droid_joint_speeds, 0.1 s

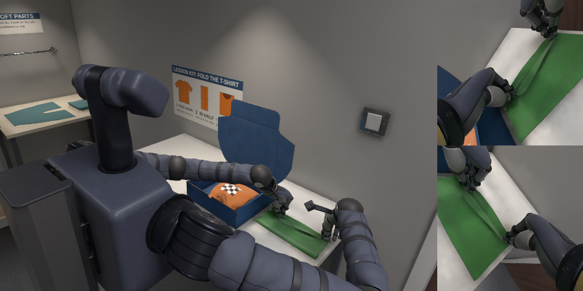R joints 53 58 -58 93 72 -54 5, 591 -295 845, -3 5 -100, 91 42 0, 0, tips 14 45 125, 23 49 125, 5 51 127, -13 47 122, -27 49 109. L joints 64 -1 -74 76 29 -77 47, 588 -116 844, 4 10 -99, -92 38 0, 0, tips 14 -46 124, 21 -53 126, 3 -47 124, -13 -47 122, -28 -49 109. Torso joints 646. Base. Camera -213 -516 1549, 67 59 -44, 67 -75 1

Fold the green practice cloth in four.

[-0.14, 0.10, 0.06, 0.13, -0.11, 0.29, 0.11, 1.00, -0.009, -0.219, 0.050, 0.008, 0.137, 0.039, -0.005, 0.119, 0.020, 0.000, 0.099, -0.001, -0.001, 0.094, 0.000, -0.04, 0.02, -0.04, 0.06, -0.18, 0.04, 0.15, 1.00, -0.017, 0.169, 0.039, 0.005, -0.147, 0.041, 0.001, -0.102, 0.020, 0.000, -0.064, 0.000, 0.010, -0.043, 0.000, 0.000, 0.000, 0.000, 0.00]
